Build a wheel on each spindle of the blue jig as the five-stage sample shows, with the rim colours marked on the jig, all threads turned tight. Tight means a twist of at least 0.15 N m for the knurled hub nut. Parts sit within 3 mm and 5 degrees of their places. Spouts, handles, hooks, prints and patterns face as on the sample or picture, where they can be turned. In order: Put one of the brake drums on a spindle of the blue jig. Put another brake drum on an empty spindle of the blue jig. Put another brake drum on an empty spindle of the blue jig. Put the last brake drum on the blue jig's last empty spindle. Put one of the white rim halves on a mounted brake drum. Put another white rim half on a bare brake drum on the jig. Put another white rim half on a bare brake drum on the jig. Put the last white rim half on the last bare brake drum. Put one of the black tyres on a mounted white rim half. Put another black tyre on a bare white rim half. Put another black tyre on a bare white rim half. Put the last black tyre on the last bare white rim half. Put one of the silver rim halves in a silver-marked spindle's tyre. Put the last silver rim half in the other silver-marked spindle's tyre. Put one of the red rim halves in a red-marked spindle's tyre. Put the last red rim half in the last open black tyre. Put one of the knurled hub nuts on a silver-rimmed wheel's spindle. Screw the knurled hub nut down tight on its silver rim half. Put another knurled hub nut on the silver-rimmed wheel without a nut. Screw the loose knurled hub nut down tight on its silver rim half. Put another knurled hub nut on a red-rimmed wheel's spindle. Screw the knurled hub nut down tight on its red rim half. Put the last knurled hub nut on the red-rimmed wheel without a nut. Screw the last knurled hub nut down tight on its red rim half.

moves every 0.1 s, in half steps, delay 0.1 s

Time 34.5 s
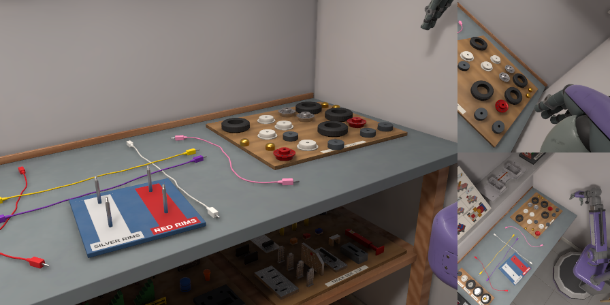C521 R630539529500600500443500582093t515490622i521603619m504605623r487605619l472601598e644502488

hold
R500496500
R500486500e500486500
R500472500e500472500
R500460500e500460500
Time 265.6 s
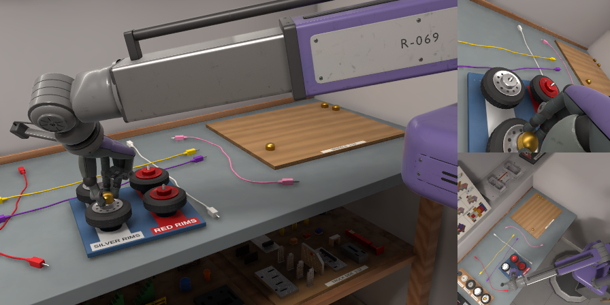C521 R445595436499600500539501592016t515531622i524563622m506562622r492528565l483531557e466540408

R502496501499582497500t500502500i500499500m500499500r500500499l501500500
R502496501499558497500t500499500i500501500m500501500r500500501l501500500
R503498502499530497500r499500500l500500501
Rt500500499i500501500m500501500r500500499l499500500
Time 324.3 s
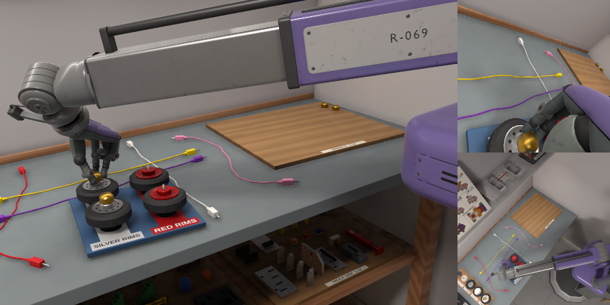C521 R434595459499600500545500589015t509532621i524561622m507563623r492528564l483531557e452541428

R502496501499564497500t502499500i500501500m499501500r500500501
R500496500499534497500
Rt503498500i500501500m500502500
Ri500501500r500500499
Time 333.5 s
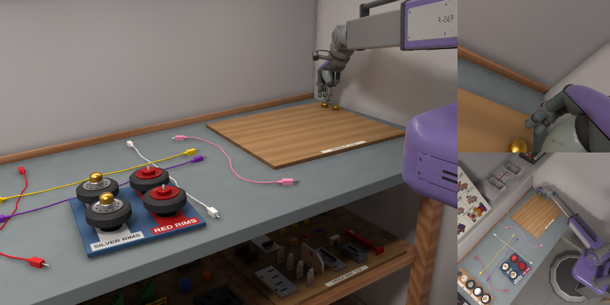C521 R578602618500600500486500599035t515523622i524572623m507573623r491531578l482532570e589547566

R501524498t500505500i500491499m500495500
R501516498t500508500i500493500m500495500
Rt500504500i500496500m500495500
Rt500504500m500495500
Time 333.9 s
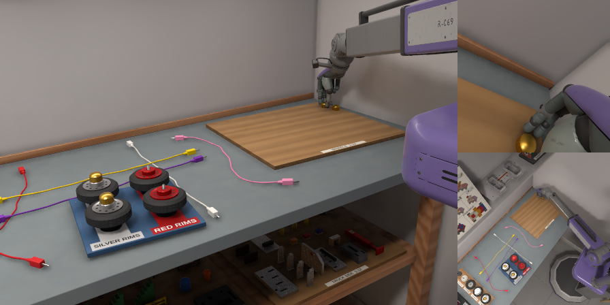C521 R578607618500600500486500599027t515525622i524565623m507569623r491531578l482532570e589552567

R499498497t501500500m500499500
Rt502515495i499492498m499494497r500499497l501500499
Rt503522491i498488497m499490495r500499496l501499496
Rt501515495i498491498m500494498r500499496l502499496
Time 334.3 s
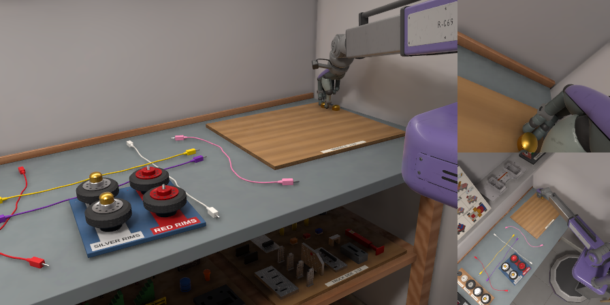C521 R578608618500600500486500599018t515530621i524563623m506564622r491531578l482532570e589552566

R501494498t502518493i498488497m500492497r500499496l502499496
R500476496t502520492i498486496m500491496r500499496l501499496
R498456492500498500500t503519492i498488496r500499496l501499496
R485436474500490500500t503517493i498489497m499492497r500499496l501499496
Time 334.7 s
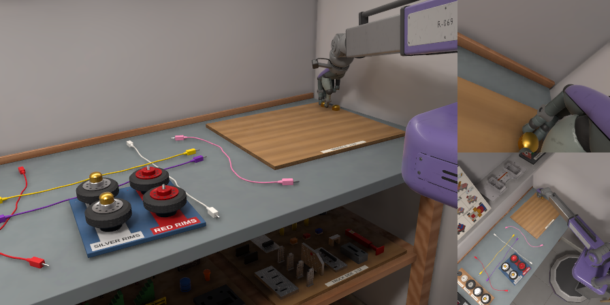C521 R578607618500600500486500599016t515532621i524562623m506564622r492530574l484531565e589551566

R471428452500480500500t503518493r500499496l501500497
R456442426500470500500t503520492i498488497m500491497r500499496l500500498
R445464410500464500500t503522491i498486496m500490496r500499496l500500498
R439484404500462500500t503523490i498485495r500500496l500501498
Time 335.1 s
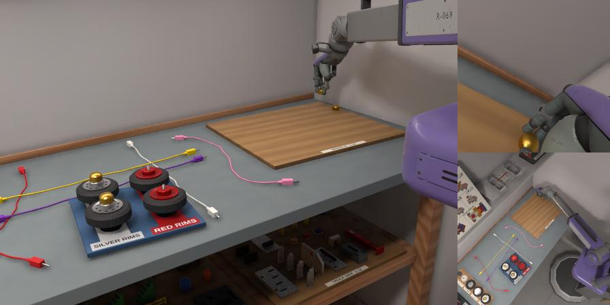C521 R572594609500600500473500596016t515532621i524562623m506563622r492529569l484530559e587540558

R439490401500460500500t503521491i497486496r500500496
R439494401499460502500t503520492i497488497m500491496
R440496400499460502500
R439496401499460502500t503519492r500501497
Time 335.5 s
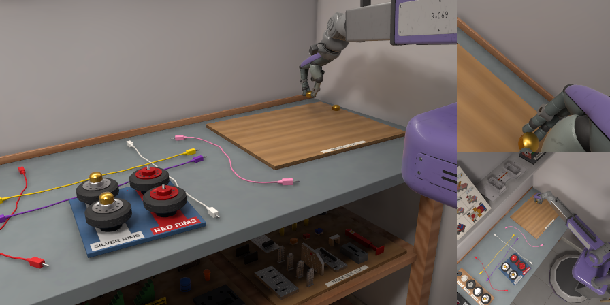C521 R560592589501600501447500585015t514532621i523562623m506563622r492528566l483531557e582538542

R439496401497460501500t503517494i499490497m500493497
R439496401497460501500t503515495i499492498m500495498
R440498400499460502500t502513496
R438496399499460502500t502514495i498491498
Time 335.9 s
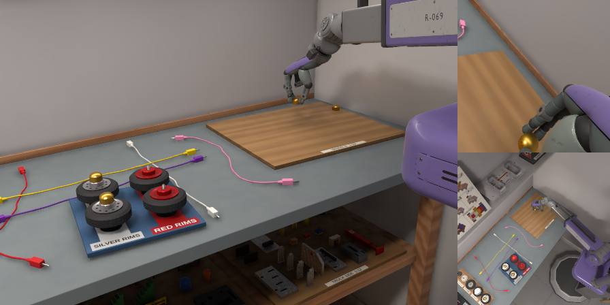C521 R547591569500600500426500567016t514532621i524562623m506563622r492529564l483531556e576537529

R440496400497460501500t503516494i498490497m499493497
R439496401498460499500t503517494i498489497
R439496401499460502500
R440496402499460502500t503520492i498488496m500492497
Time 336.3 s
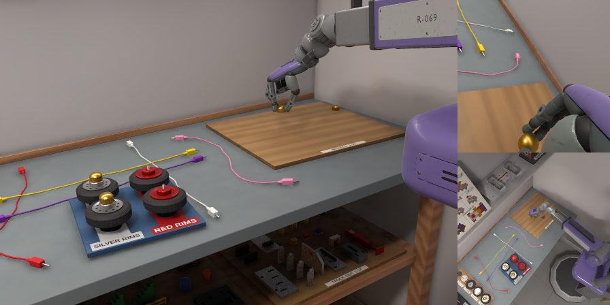C521 R534590548501600500410500543016t515532621i524562623m506563622r492529564l483531556e569536516

R440498402497460501500t503521491i498487496m500491496
R439498401497460501500t503523491i498485496m500489496
R439496401499460502500t504524490i497484496
R439494401499460502500i497484495
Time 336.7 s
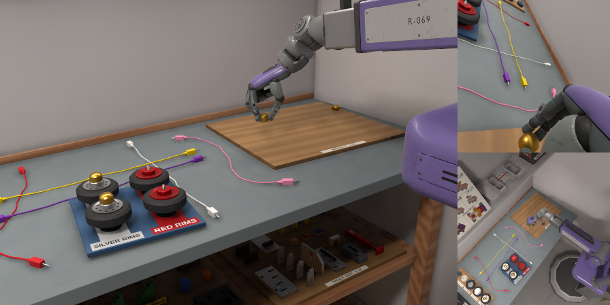C521 R521590528500600500401500516015t514532621i524562623m506563622r492529564l483531556e560535505

R439496401497460501500t504522491i498487496m500491496
R439496401498458499500t503518493i498489497m500493497
R440496402500460500500t502515495i498491498m500494498
R440496402499460502500t502514495m500495498
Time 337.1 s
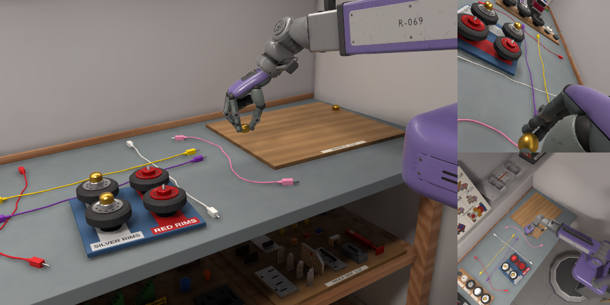C521 R508589507501600500401501487015t514531621i524561623m506563622r492529564l483531556e548534494

R439496401497460501500t502513496
R439496401497460501500t502512496i499493498m500496498
R439496401497460501500t502511497m500497499
R439496401499460502500
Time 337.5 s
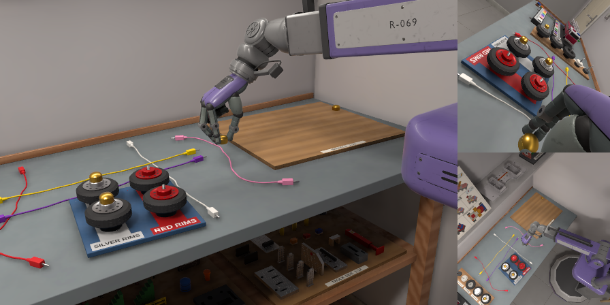C521 R495588487500600501409501460016t514531621i524561623m506563622r492529564l483531556e535534483

R439496404499460502500
R440496402497460501500
R440496402497460501500
R442498408499464502500
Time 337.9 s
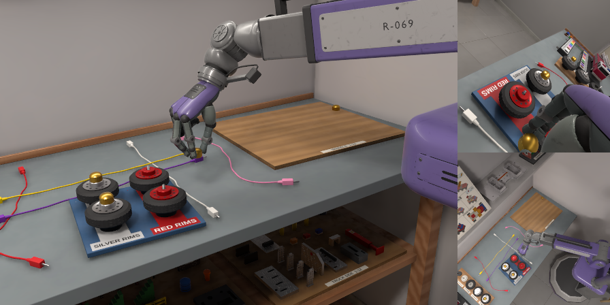C521 R482588467500600500424500435016t514530622i524561623m506563622r492529564l483531556e520533472

R446502415500466500500t503510497i499494499
R460506435498474499500m500497499
R476508459497484501500m500498499
R490504482499492502500
